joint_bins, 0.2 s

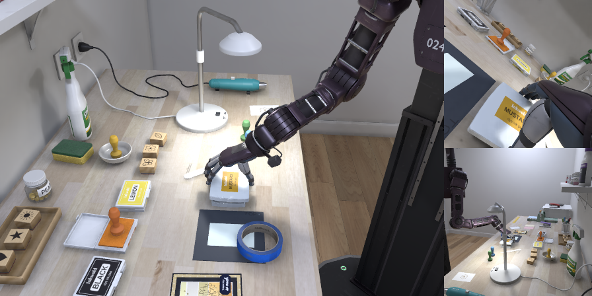R joints -16 20 -1 108 -17 -67 60, 365 -318 35, 6 -7 -100, 69 -72 9, 81, tips 2 -14 100, 18 90 103, 3 90 103, -11 100 96, -24 97 79. Torso joints 762. Camera 882 260 672, -54 -63 -57, -76 65 0

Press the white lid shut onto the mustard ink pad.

128 128 128 128 128 128 128 242 128 128 128 128 128 128 128 128 128 128 128 128 128 128 128 128
